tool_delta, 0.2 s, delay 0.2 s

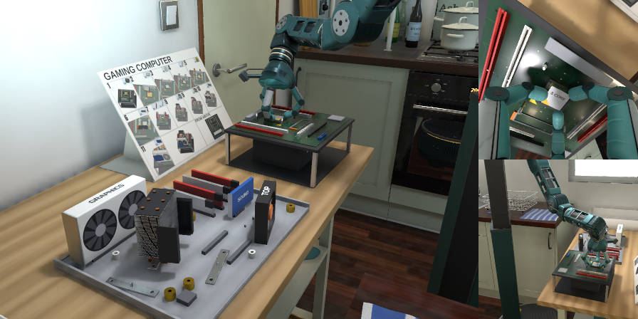R 103 376 1123, 0 100 0, 51 -1 86, 37, tips 0 -27 136, 23 13 136, -24 14 136. Base. Camera 488, 0 41 91, 100 0 0

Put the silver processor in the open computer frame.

R497503501500500499485t500501499i495497498m505497498 B500500500
